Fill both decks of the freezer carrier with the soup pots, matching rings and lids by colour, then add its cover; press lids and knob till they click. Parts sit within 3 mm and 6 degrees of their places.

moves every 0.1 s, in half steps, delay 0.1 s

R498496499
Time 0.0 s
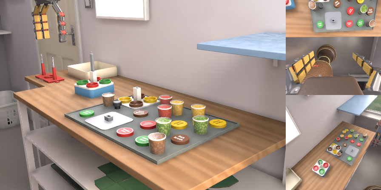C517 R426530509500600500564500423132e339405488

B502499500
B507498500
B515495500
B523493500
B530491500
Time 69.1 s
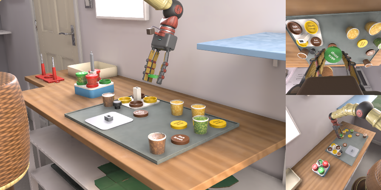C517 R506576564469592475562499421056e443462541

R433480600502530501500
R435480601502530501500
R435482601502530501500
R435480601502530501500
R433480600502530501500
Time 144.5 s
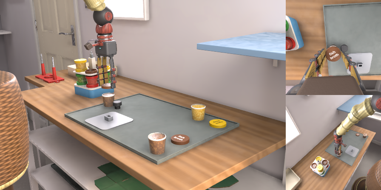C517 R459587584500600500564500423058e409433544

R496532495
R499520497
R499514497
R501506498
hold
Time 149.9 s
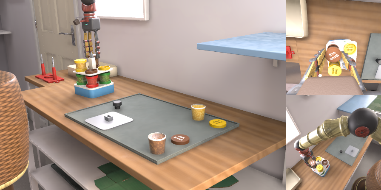C517 R435567658500600500569500428057e393443576

R499512497
R499500497
hold
hold
R499500497502500501514
hold
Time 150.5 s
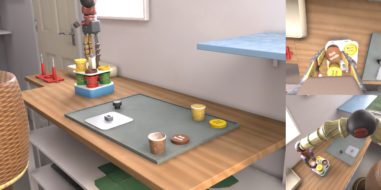C517 R435569658500600499569499428057e393445577

hold
hold
hold
hold
hold
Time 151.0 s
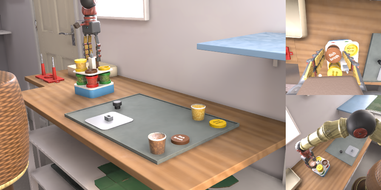C517 R435570658500600500569500428072e393445577

hold
R500484496
R500462496
R506434485
R513412468
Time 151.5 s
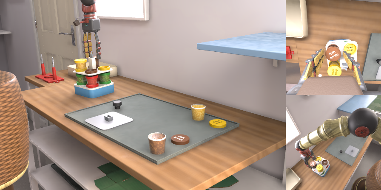C517 R435566658500600500569500428071e393443576

R523416442500498500500
R535438419500496500500
R544472399500492500500
R550498393500486500500
R549516390499482497500
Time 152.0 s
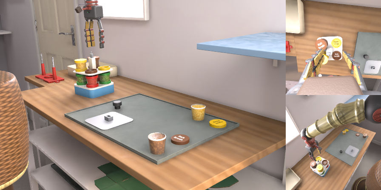C517 R443551640500600502572501431071e393431563

R549522390499482497500
R548520392499482497500
R549522390501482498500
R547522389501482498500
R547522389501484498500
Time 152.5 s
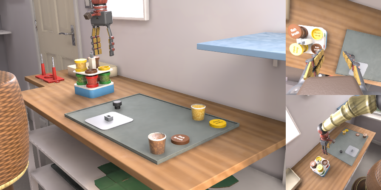C517 R455558613501600503582501443071e397425549

R549522390499484497500
R549522390499482497500
R550522393501482498500
R548522392501482498500
R549522390501482498500
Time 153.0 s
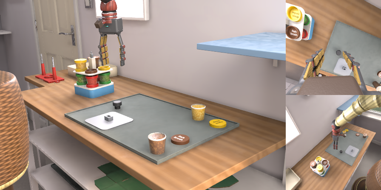C517 R468564586501600505590501457071e403424537

R547522389499482497500
R549522390499484497500
R548522392501482498500
R548522392501482498500
R548524392500482500500
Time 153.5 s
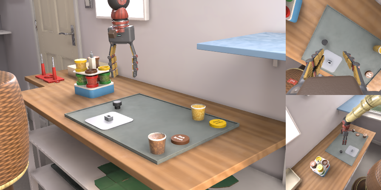C517 R480570558501600507596500472071e411425526

R548524392498484499500
R548522392499482497500
R546522391501482498500
R545522393501482498500
R547522394501484498500
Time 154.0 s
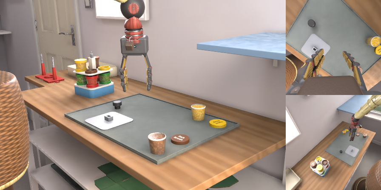C517 R493577531500600508599501487071e421430513

R549522394499482497500
R552522396499482497500
R558522399499482497500
R564522405501484498500
R570522411501482498500
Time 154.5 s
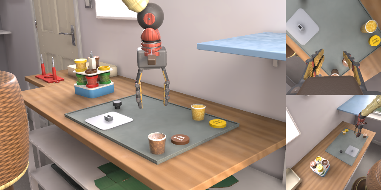C517 R506584504500600510600500503071e431438500

R571520420500484500500
R569518433498486499500
R557514449499488497500
R542508466499490497500
R525502479
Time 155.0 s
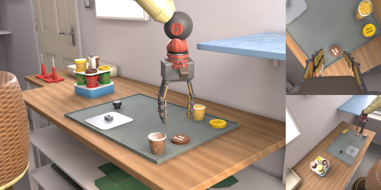C517 R523589487498599511599501516071e443452489

hold
hold
hold
hold
hold
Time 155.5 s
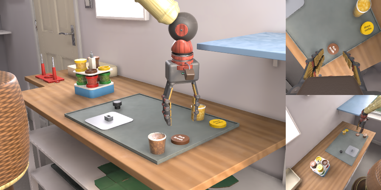C517 R526590485498599510599500517071e445455488

hold
R496496503
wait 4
R497496501
hold
hold
R495512502
R494530503
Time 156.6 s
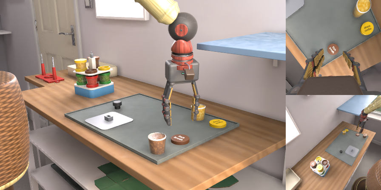C517 R526590486498599510599500517071e445454488

R493548505
R496552507
R497548505
R497538505
R498526504
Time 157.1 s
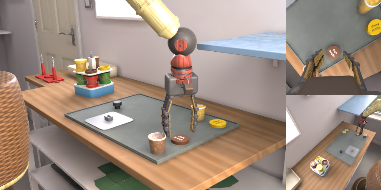C517 R525601487498599510599500517071e448462489

R496520503
R497508501
R497500501
hold
hold
R497496501500500500460
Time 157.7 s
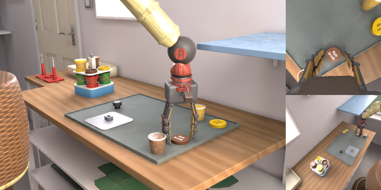C517 R525606487498599510599500517071e450465489

R497496501500500500460
R498496499500500500460
hold
R496496500500500500460
R496496500500500500460
R497496501500500500490
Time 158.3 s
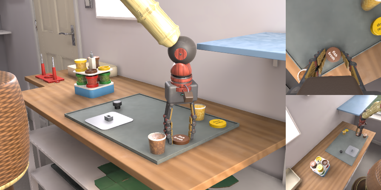C517 R525606487498599510599500517059e450465489

R497496501500500500490
R497496501501500498490
hold
R498488499
R498470499
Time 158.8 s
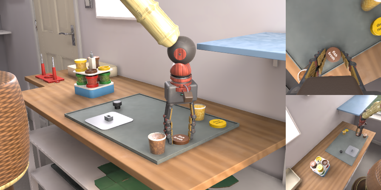C517 R525606487499599511599500517058e449465489

R497450496
R497432494
R485428485
R470426472
R447436459
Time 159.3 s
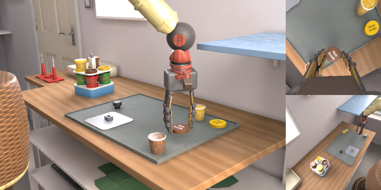C517 R525594486499599510599499517058e445456488

R436444454
R434456454
R440468460
R452476467
R465482476
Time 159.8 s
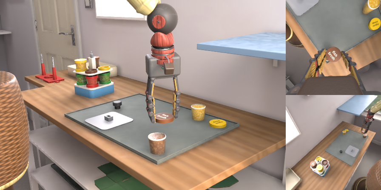C517 R510582475499599511599499517058e434443483

R478488486
R489492494
hold
hold
hold
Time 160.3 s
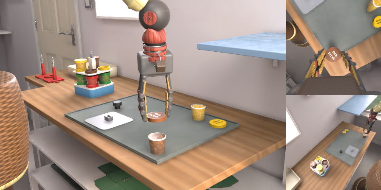C517 R506580472499599511599500517058e431440482

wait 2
R496512495
R496528491
R496546491
R499548493
R497542496
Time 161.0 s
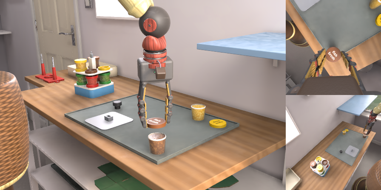C517 R506586470498599511599500517058e433443480

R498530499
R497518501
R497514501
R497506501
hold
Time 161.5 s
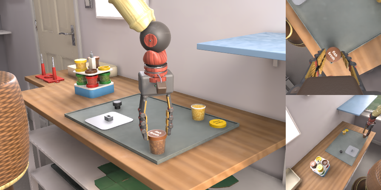C517 R506594470499599511599499517058e436448479

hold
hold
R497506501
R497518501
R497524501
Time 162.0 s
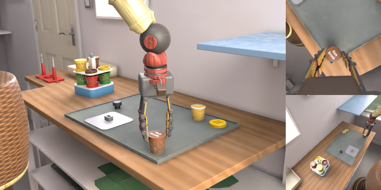C517 R506596470499599511599500517058e437449479

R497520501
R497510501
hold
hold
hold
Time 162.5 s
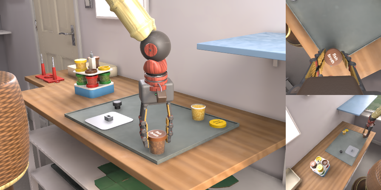C517 R506600470499599511599500517056e439452479

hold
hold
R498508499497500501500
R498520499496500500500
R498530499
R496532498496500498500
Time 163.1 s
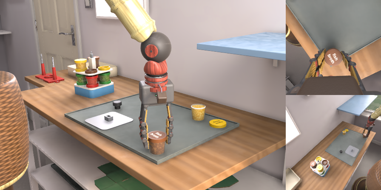C517 R506601470498600509599500517056e439453479

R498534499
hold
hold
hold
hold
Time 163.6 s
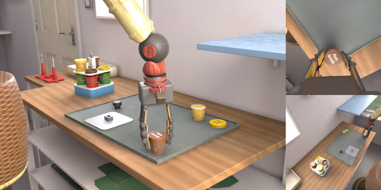C517 R506601470501600508599498517056e440454480

R492508498
R491488500
R486464513
R478442531
R466434561
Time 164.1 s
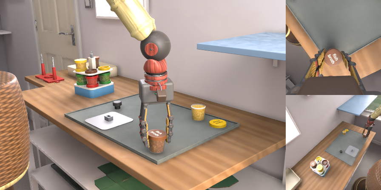C517 R506598471499600508599500517056e438451480

R455444587
R454458600
R455468603
R454474600
R453474602
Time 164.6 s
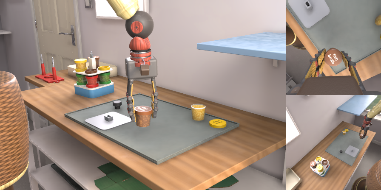C517 R495587494499600507599499517056e429438492

R450472603
R450472603
R452472604
R454472605
R452472604
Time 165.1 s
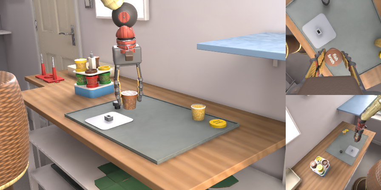C517 R483581520500600507599499517056e420430506

R452474604
R452472604
R452472604
R452472604
R452474604
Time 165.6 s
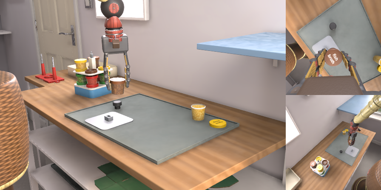C517 R472575546499600507599499517056e410425518

R454472605
R453472602
R453472602
R453472602
R454472605
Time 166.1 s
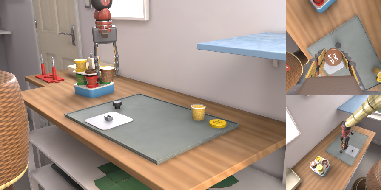C517 R460569572500600507599499517056e402422528

R454472605
R455472603
R453474602
R455472603
R455472603
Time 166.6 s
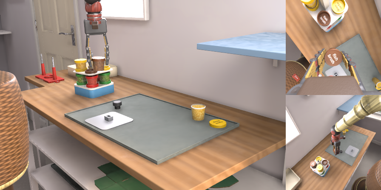C517 R448563598500600507599499517056e395421538

R456472601
R457474599
R462474591
R466478575
R475482555
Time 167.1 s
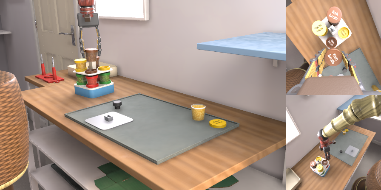C517 R437558623500600507599499517056e390423549

R482486536
R490492518
R498494504502500501500
hold
hold
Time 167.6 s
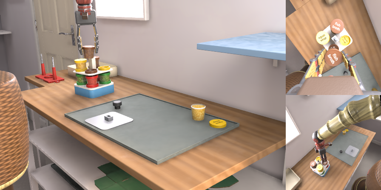C517 R434556630499600507599500517056e388424553

hold
hold
hold
R501496494
hold
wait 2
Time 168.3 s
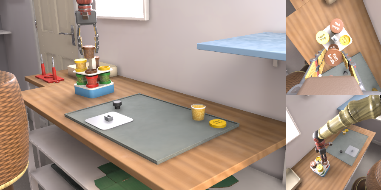C517 R435556629499600508599500517056e388424553

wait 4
R503516499
R504538502
R502558501
R501560498
R498552495
